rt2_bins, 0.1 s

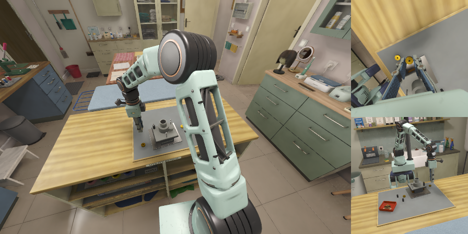R 499 250 114, 0 1 -100, 100 -6 0, 23. Base. Camera 1 122 649, 71 -11 -69, -16 -99 0

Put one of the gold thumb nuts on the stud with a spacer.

0 130 119 141 128 128 139 223 128 128 128
